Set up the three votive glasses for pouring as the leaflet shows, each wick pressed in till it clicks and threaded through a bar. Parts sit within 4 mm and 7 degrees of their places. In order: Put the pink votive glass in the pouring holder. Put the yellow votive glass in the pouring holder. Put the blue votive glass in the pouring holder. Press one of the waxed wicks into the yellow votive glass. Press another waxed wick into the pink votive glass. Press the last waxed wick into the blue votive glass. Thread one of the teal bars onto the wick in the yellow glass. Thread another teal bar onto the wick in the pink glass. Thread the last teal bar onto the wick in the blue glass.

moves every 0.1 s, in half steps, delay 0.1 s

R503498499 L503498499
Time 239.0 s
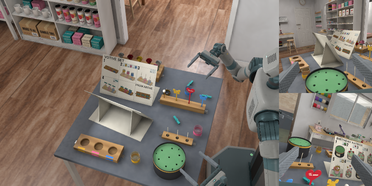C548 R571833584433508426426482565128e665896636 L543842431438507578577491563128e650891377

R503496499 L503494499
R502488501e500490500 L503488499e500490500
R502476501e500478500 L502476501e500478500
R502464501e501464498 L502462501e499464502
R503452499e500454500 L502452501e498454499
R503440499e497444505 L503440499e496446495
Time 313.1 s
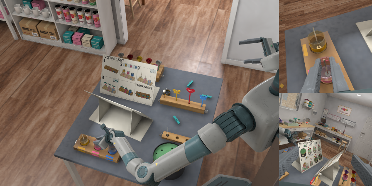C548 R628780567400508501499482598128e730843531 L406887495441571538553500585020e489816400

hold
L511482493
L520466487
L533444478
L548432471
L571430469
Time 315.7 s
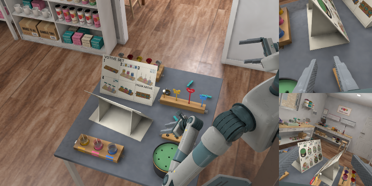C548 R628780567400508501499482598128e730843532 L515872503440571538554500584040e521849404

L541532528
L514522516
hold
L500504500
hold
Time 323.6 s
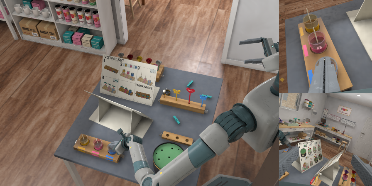C548 R628780567400508501499482598128e730843531 L430886486439570538554500584001e494814383

hold
L501510498
L501500498
L501492498
L503484499
L503482499
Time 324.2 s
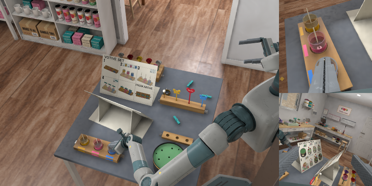C548 R628780567400508501499482598128e730843531 L429886486440571538554500584001e494813383

hold
hold
hold
hold
hold
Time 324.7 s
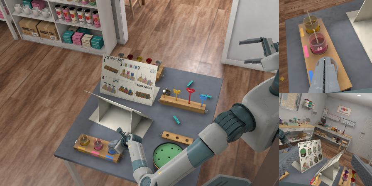C548 R628780567400508501499482598128e730843531 L429885486440571538554500584001e493811383

L503506499
L503514499500500500519
L503514499
hold
hold
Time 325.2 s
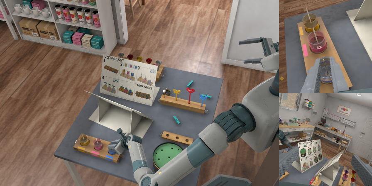C548 R628780567400508501499482598128e730843531 L429887486440571538554500584020e493813383

hold
hold
L512484491
L523466486
L534444479
L546434475
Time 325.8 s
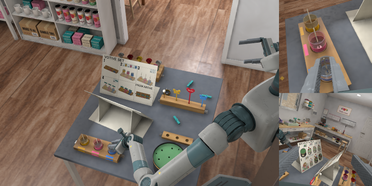C548 R628780567400508501499482598128e730843531 L432883484440571538554500584020e493809380

L568440478500504500500e494450461
L592456489500508500500e500464465
L617478502500512500500e511494474
L632492515500514500505e520522487
L638506529500514500500e526548500
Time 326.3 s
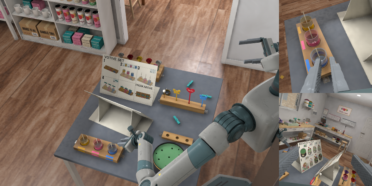C548 R628780567400508501499482598128e730843531 L452874483442571541558500581023e493803373

L637510540500516500500e532568513
L634514553501516498500e536582525
L632516560501516498508e539590536
L628518567500518500500e543594548
L624520574500518500500
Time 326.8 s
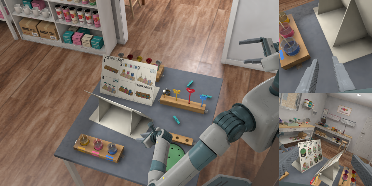C548 R628780567400508501499482598128e730843532 L478877492447571547566500575033e499816376

L620520579500518500500
L618520583500518500508
L617520584500520500500
L615522588501520498500e552578579
L615522588501520498500e554572580
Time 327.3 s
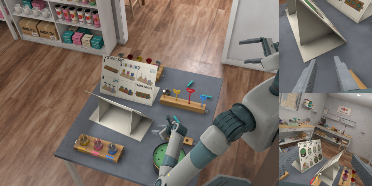C548 R628780567400508501499482598128e730843531 L503882510454571554576500565041e509836391

L615524588501522498505e556566581
L615526588500522500500
L613530584500522500500
L608534581500522500500
L597538574501520498500
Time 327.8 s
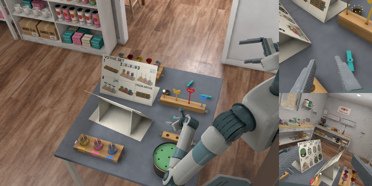C548 R628780567400508501499482598128e730843531 L527888529463571560585500553046e521850409

L572538559501516498500
L545534542501512498500
L520522522
hold
hold
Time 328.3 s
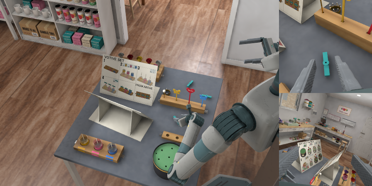C548 R628780567400508501499482598128e730843531 L540895540469571563590500544046e527855419

hold
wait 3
L498498496
L496498495
hold
hold
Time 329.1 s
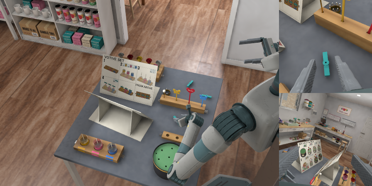C548 R628780567400508501499482598128e730843531 L539895540469571563590500544046e527855419

hold
L498510503502502501500
L495522511502502501491e507504504
L491534518e509506508
L490540520500502500493e510506514
L489538517e506504513
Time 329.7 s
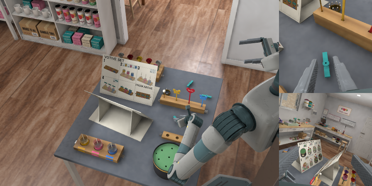C548 R628780567400508501499482598128e730843531 L538898542470571564590500543037e528855419

L492530514e504502512
L495518509
hold
hold
L501498498500500500470
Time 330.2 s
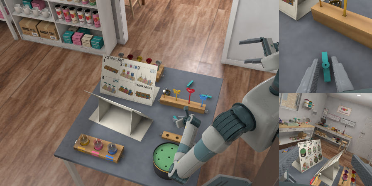C548 R628780567400508501499482598128e730843531 L537905545470571564590500543030e529856421

hold
hold
hold
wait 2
L498482496
L495466492502498501500
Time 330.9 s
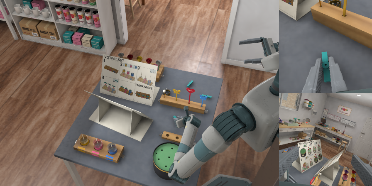C548 R628780567400508501499482598128e730843531 L537905545470571564590500543017e529856421

L484450473502494501500
L469444448500490500500
L450442422500486500500
L436446406500482500500
L427450398500482500500e463466416
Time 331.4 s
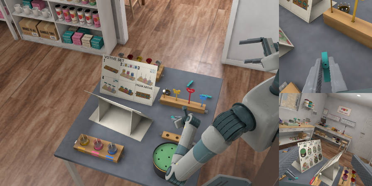C548 R628780567400508501499482598128e730843531 L531894536466571562588500548017e525853416

L421454395500482500500
L416456396499482502500
L411458400499482502500
L408460405500482500500
L404460408500482500500
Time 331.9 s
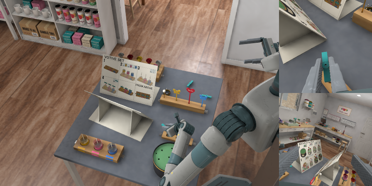C548 R628780567400508501499482598128e730843531 L513885514458571557581500559017e515843397

L398460414502482501500e453420424
L395462419499482502500e453416431
L390462427499482502500e452412440
L386462434499482502500e451408451
L379464441500482500500e450406460
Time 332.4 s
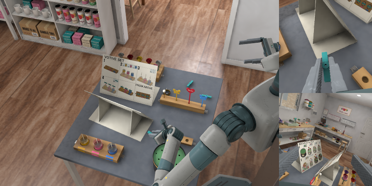C548 R628780567400508501499482598128e730843531 L488876495450571551571500570017e502821379

L376466449500484500500e453408469
L373468459500484500500
L372468468499484502500
L368470477499484502500
L367470486501484503500
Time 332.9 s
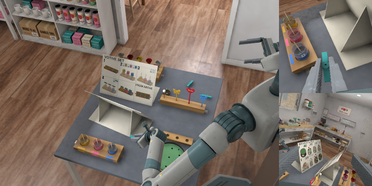C548 R628780567400508501499482598128e730843531 L464870487445571545563500577017e494806374

L367474495502484501500
L367476502500484500500
L367478510500484500500e484508537
L368482515500486500500e487524548
L371486522502486501500
